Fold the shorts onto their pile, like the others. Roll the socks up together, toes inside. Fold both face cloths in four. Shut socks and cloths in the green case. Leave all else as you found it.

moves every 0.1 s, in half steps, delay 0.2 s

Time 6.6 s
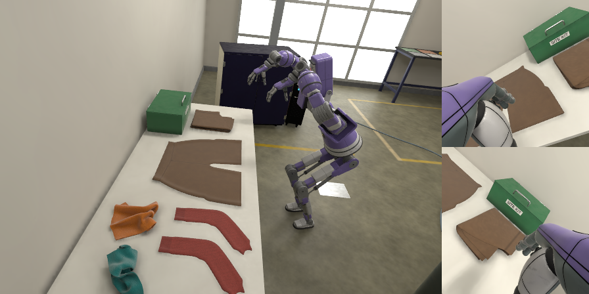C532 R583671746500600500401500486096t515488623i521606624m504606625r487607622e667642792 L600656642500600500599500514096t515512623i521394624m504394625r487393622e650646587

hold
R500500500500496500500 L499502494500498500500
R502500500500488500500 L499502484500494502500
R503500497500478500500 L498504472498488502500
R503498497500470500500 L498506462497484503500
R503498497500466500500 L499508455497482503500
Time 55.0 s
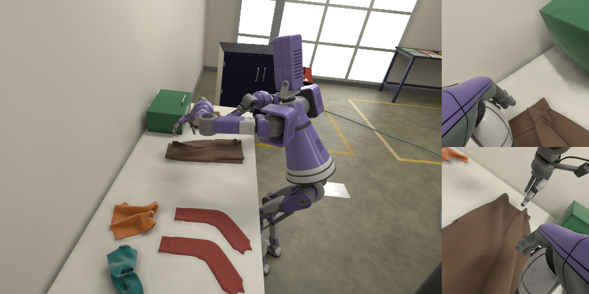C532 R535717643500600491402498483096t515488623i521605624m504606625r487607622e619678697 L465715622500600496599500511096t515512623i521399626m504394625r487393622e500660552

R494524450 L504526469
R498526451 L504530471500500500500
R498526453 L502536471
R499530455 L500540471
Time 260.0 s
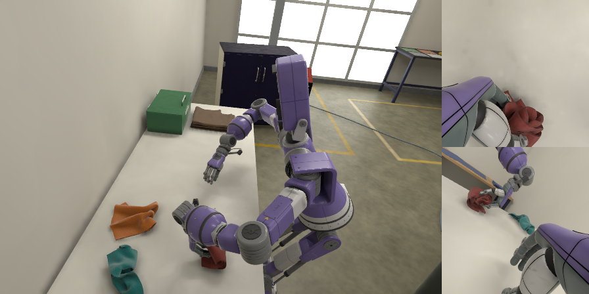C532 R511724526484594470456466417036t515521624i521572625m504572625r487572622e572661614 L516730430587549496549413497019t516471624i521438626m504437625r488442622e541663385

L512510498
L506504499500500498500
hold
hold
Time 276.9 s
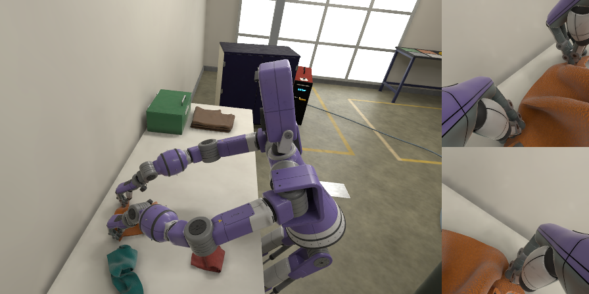C532 R409741491494600493400494501000t513547623i522547625m504548624r487547622e504677522 L417741450496600508598505479000t514452623i522449626m504452624r487453622e502675398

L500510500
R500508500
hold
hold
hold
R500510500
L500508500
hold
R500508500
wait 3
L500510500
hold
hold
R500510500
L500508500
hold
hold
R502502502 L500502500
R502496502 L500496500
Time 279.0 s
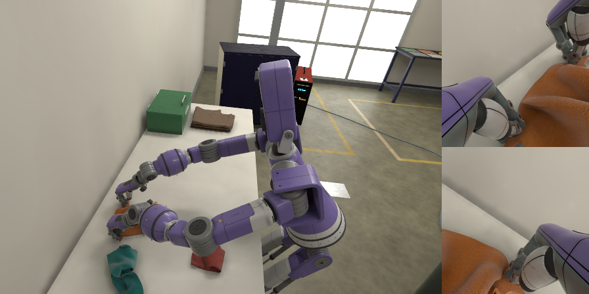C532 R409741491494600493400494501000t513547623i522547625m504547624r487547622e504677521 L417741449496600508598506479000t515452623i522448626m505452624r487453622e502675398

R500488500m501491495 L500486500
R500478500t506530483 L502478500
R500474500 L500474498
R500478500t507530483 L500480500
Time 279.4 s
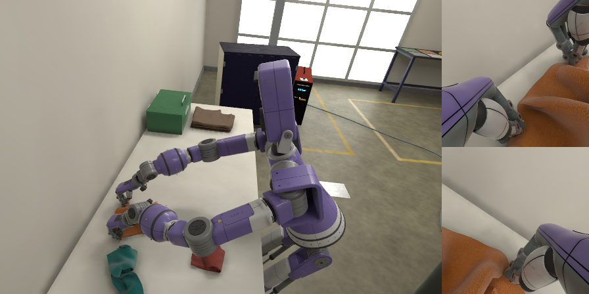C532 R409740491495600493400495501000t513548622i522547625m503548624r487547622e504677523 L417740450497600508598505478000t515452623i522448626m505452624r487453622e502675398

R498484500 L500484500
R498488500 L500490500t501498499i498505498m499499500r500496500
Rt502494502i499501500m502503501r500502500 L500494500
Ri499503501r500504500 L500498500t501497498i498507497m499500500
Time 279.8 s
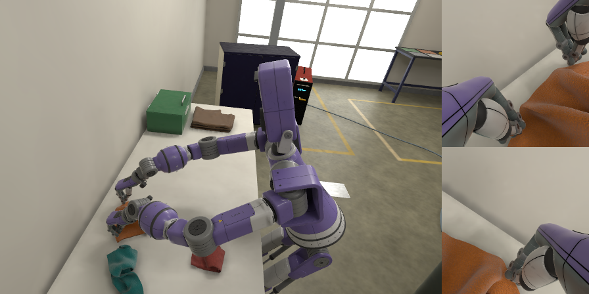C532 R409735491495600493400495501000t513549622i522547625m502548624r487547622e504675525 L418735449496600508598505478000t515452623i522448626m505452624r487453622e502673396

Ri500502501m501502501 Lt502490496i499511496m500501500
Rt502510496i499493497m500498499 Lt501490495m500501499
Rt501504498i500495498m500499500 Lt501494497i500508497m500499500
Rt500497500i501500500m500502501 Lt500500499i499504499m499498501
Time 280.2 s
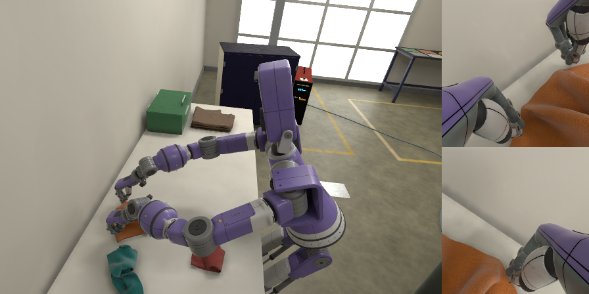C532 R409734491495600493400495501000t514546623i522551626m504550625r487551622e504675526 L417734449496600508598505478000t515453623i522447626m504452624r487449622e502672396

Ri501502501m500502501 Lt500502500i499503499m499497501
Rt500498500
Rt500500499i500501500m499501500 Li500503499
Ri500499500 Lt500498499m500499501
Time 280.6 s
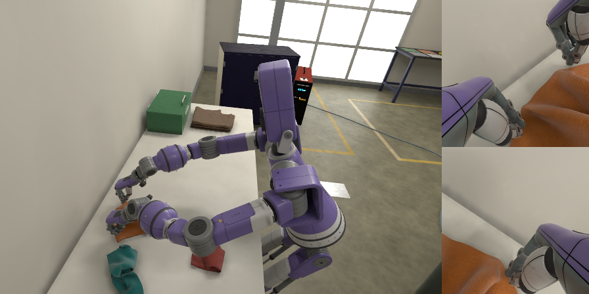C532 R409734491495600493400495501000t514545623i523550626m504550625r487551622e504675526 L417734449496600508598505478000t515455623i522447626m503452624r487449622e502672396

Rt500501500
Rt500501500 Li500499500
Lt501498499m500501500
hold
hold
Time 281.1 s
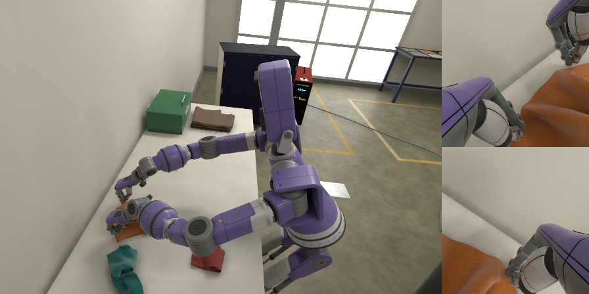C532 R409735491495600493400495501000t513545622i523551626m503551625r487551622e504675526 L417734449496600508598505478000t513458623i522450625m503450626r487449622e502672396

hold
Lm501501499
Rm501500500
hold
Ri499498499
R500500502502496500500m500499500 L502500500500494500500t500503500i502490503m500495501r500494500
R501500504502490500500 L504500501500486500500t500516501i502481503m500488501r500483501
R502500508502482500500 L507500503498478500500t500526500i502474501m499479500r500480500
R504500509502476500500 L507500503498474500500i500479500m500484500r501486499
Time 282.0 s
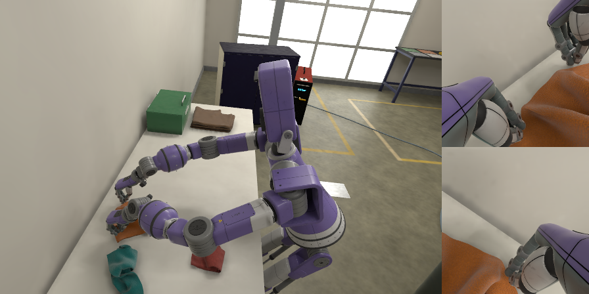C532 R409735491495600494400495499000t513545622i523551626m503551626r487551622e504675526 L418734449496600508598505481000t513460623i522446627m504447625r487446622e502672396

R504500509504474499500 L507500503496470501500t501512500i499488498m500486500r500490499
R502500508503472497500i500499500 L507500503496470501500i498495498r500493500
R501500506503474497500 L507500503496470501500t501501500i499499498e494498520
R501500504504474499500 L507502503498470500500t501499500i499500499
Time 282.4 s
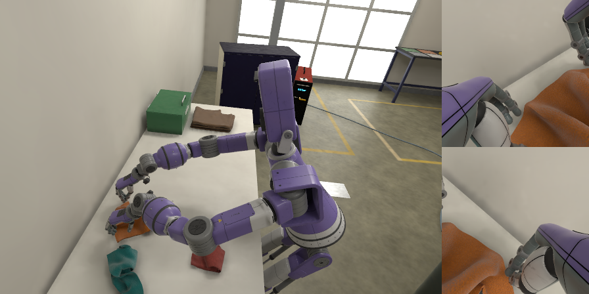C532 R410735493497600495402496482000t513545622i523551626m503550626r487551622e504675528 L419734450494600505600505501045t514484624i523423627m504426626r488426621e502673397

R501500504504474499500 L505500503498470500500
R501502504504472499500 L505502503496470499500
R501498504504472499500 L502502502496470499500t500499501i500501500
R499498504504474499500 L502502502496470501500
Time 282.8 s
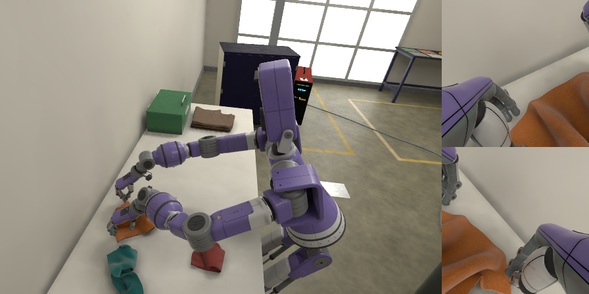C532 R410735494499600497407498464000t514545622i523551626m503550626r487551622e503674526 L420734450493600502597506522045t515484624i521423626m504424626r488423622e501674401

R500498502504478499500e485466428 L502502502496472501500
R506500499502484500500e489464427 L502500500496474501500
R507506496502492500500 L502506500498480498500
R500504502502496500500e504510518 L500518502500488498500
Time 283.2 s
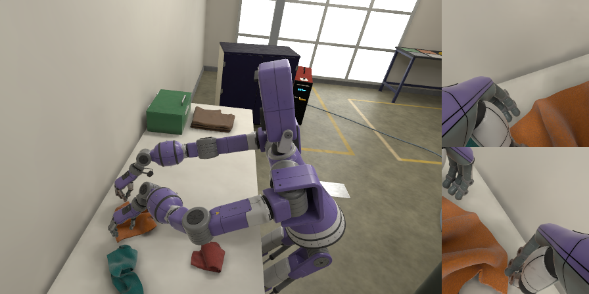C532 R411734494499600499415499448000t514545622i523551626m503550626r487551622e502669516 L421735450493600498590507542044t515483625i521423626m504424626r488423622e500674408

Re504516528 L500524500
R500502502
L500500498498500502500
L500500500
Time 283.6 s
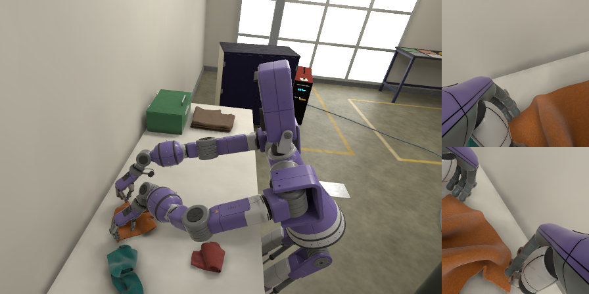C532 R411735494500600500416500446000t514545622i523551626m503550626r487551622e501669515 L421738450495600497587506549044t515483625i521423626m504424626r488423622e499676412

Ri499498499 L500502502500500500500
hold
hold
R502504500 L500502498
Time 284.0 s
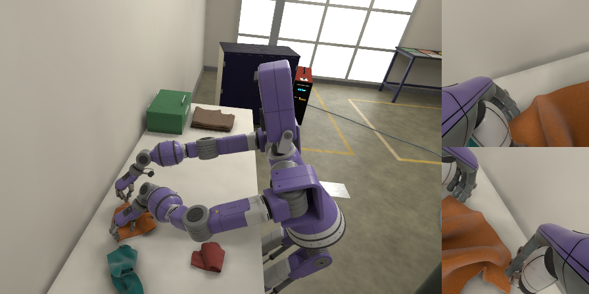C532 R411735494500600500416500446000t513545622i523551626m503550626r487551622e501669515 L421738450494600497587507549044t515483625i521423626m504424626r488423622e499676412

R502506500 L500504500
R502508500 L500508500
hold
L500504500
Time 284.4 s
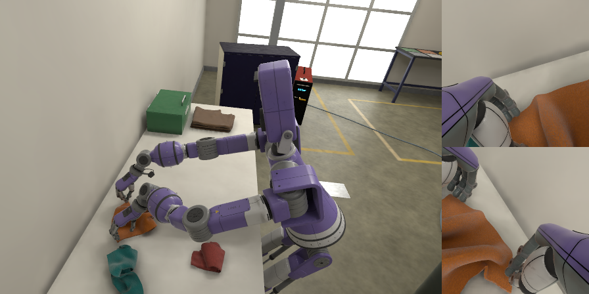C532 R411736494500600500416500446000t513545622i523551626m503550626r487551622e501670516 L421739450494600497587507549044t515483625i521423626m504424626r488423622e499677412

hold
hold
hold
R495500503497502505500
R497502503496502509500
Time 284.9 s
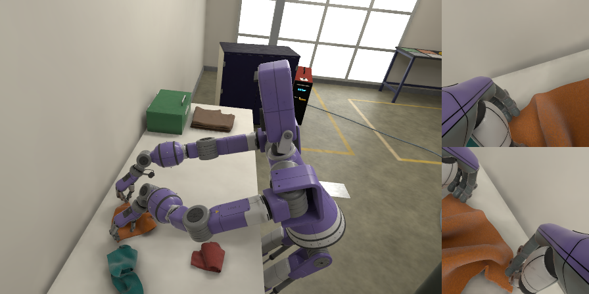C532 R411736494500600500416500446000t513545622i523551626m503550626r487551622e501670516 L421739450494600497587507549044t515483625i521423626m504424626r488423622e500677413

R503508503493502514500 L500502500
R509512502489502517500
R506512501487502517500
R504510499487500517500
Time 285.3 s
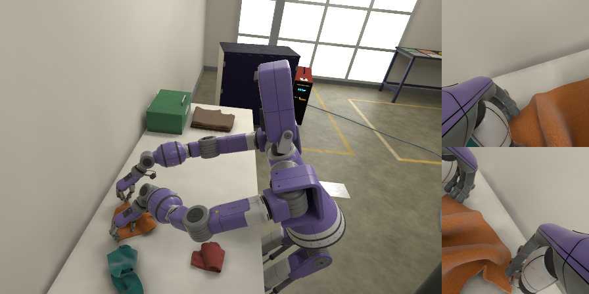C532 R411737494493600496416492447000t513545622i523551626m503550626r487551622e503675526 L421740450494600497587507549044t515483625i521423626m504424626r488423622e500677413

R502510502489500517500i500499500 L500502498
R502510502491502514500 L500502500
R502508502494502509500
R502504502495500507500
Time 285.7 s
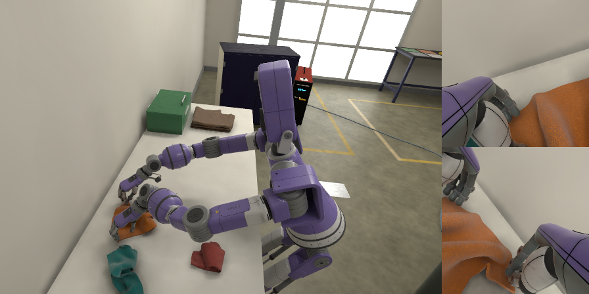C532 R411739494481597488417478449000t514545622i523552626m503550626r487551622e508681536 L421740450494600497587507549044t515483625i521423626m504424626r488423622e500677413

hold
hold
Rt500506498i499491497m501496499r500496500 Lt501500499
Rt502519491i497483492m501492496
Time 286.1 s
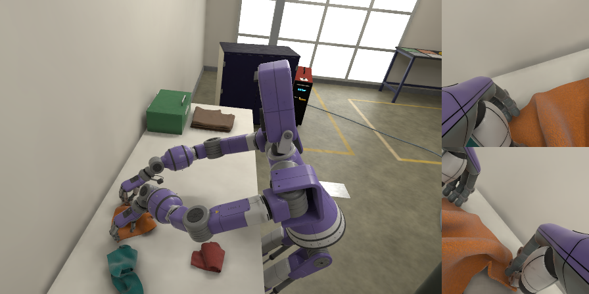C532 R412740494477596486418473450000t514545622i523552626m503550626r487551622e510684539 L421740450494600497587507549044t515483625i521423626m504424626r488423622e500677413

Rt505531483i496478489m502489494
Rt505529484i499483491m501491494r500503500
R500502498t506522490i502483493m500490495r500499500 L500502500
R498504498t507529484i500478489m500486492 L500506500
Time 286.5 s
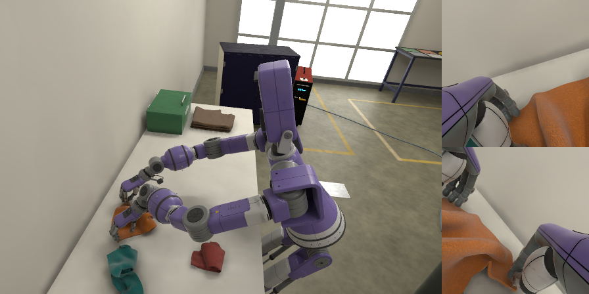C532 R412740494477596486418473450000t511548621i519549625m505552627r487548622e510684538 L421740450494600497587507549044t515483624i521423626m504424626r488423622e500677413

R498508498m503487493 L500508500
R500508498 L500508500t500500501
R500508500t508528484i499482490 L500508500
R498510500t509529484i498481490
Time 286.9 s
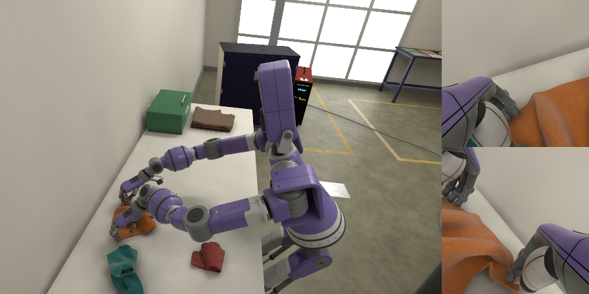C532 R411741494477596486418473450000t511549621i520545624m501551626r487547622e510684537 L421740450494600497587507549044t515483624i521423626m504424626r488423622e500678413

Ri498482490
L500510498
hold
Lt500501500
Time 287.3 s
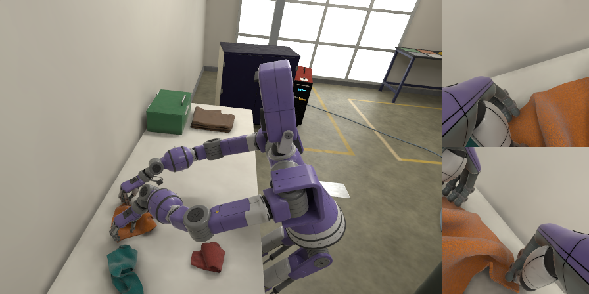C532 R411741494476596486418472450000t511550622i521544623m501551626r487547622e509684536 L421740450494600497587507549044t515482625i521423626m504424626r488423622e500678413

L500508498
Lt501501500
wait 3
R503508505500498498500
R506508511500494498500 Lt501501501
R510510518502492498500 L500508500500500498500
R511510524502490498500
R512512526502488498500 L500508500502500498500t500501500
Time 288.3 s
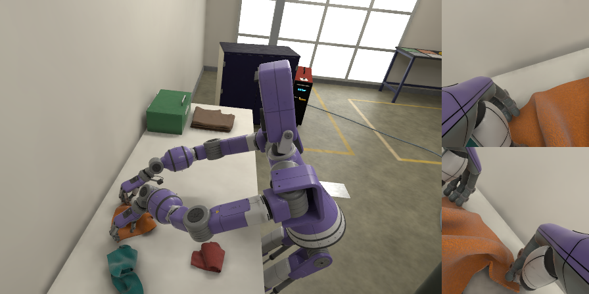C532 R411741495477596485419472448000t511550622i521544624m501551626r487547622e510684537 L421740450494600497587507549044t515483624i521423626m504424626r488423622e500678413

R512512526502488498500
R514514526501488496500
R514514528501488496500 L500508498500500498500t501502500
R514516528501488496500
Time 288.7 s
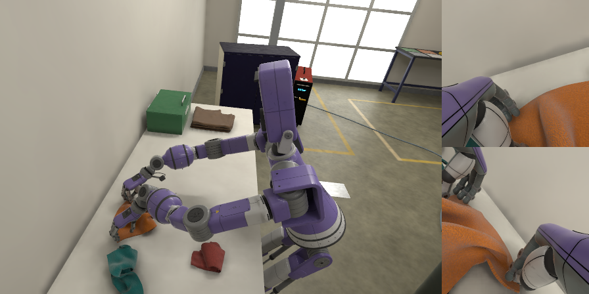C532 R414741499478596484424473441000t511550621i521544624m501551626r487547622e511685540 L421740450496600498587504549044t515482625i521423626m504424626r488423622e500678413

R514516528503488495500 L500508500500500498500
R513516524503490495500 L500508500500500498500t500502500i499500500
R513516522501492496500
R510516520501492496500 L500506500502500498500
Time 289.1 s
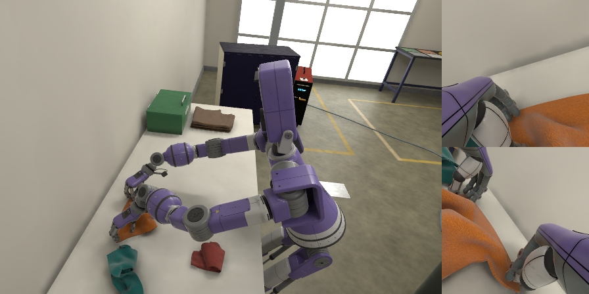C532 R416741503480597483428474435000t511551621i521544624m501551626r487547622e511685541 L421741450497600499587503549044t515482624i522424626m504424626r488423622e500677414

R510516516 Lm500499499
Rt508527484 L500508498i500499499
R504516509502500498500
hold
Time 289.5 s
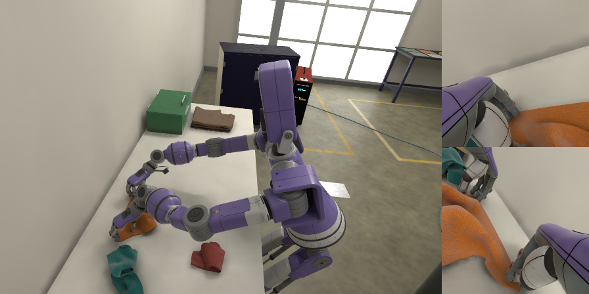C532 R417741506482597482432475431000t511551621i521544624m501552626r487547622e511685542 L421741450498600500587502548044t515483624i521425626m504424625r488423622e500677414

Lm500499501
Li500499501
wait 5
Lm500500501
hold
hold
Lt499501500i501498500
hold
hold
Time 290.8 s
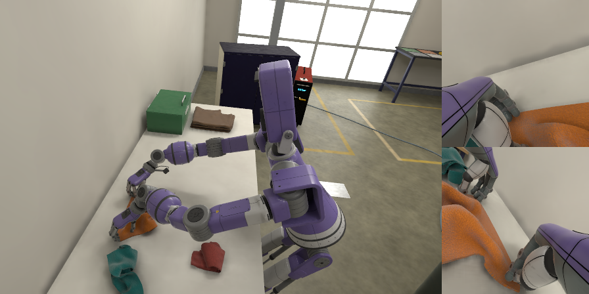C532 R417741506482597482432474431000t511551621i521544624m501551626r487547622e511685542 L421741450498600500587502549044t515483624i521424625m504424626r488423622e500677414

Li500499500m500500499
hold
hold
hold
hold
Li499500500
Lt499501501m500500501
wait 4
Lt499501500m500499500
hold
hold
Lt499501499i501501500
hold
hold
Lt499501500
hold
L500508500501500496500m499499500
L500508500503500493500
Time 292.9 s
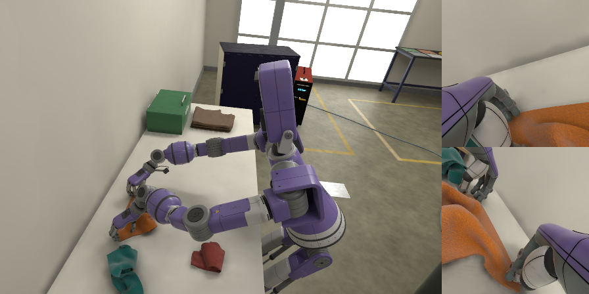C532 R417741506482597482432474431000t511551621i521544624m501551626r487547622e511685542 L421741450498600500587502549044t515483624i521424625m504424625r488423622e500677414

L500510500
hold
L500510500500500498500i500500501
Lt500500501
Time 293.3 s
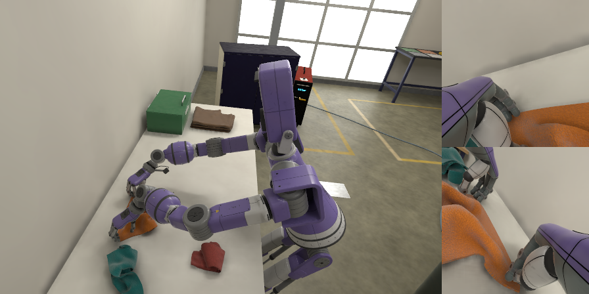C532 R417741506482597482432474431000t511551621i521544624m501551626r487547622e511685542 L421741450500600501587499549045t514483624i521424625m504424625r488423622e499677414

hold
Li500499500
Lt501500500
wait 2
Lm500499501
hold
Lt501496500i500504500m500503501r500504500
Lt501494500i500506500m500505500r500505500
L500512498m500505500r500505500
L498512498498500500500t500495500i500506500m500505500r500505500
L498510498t500495500i500506500m500505500r500505500
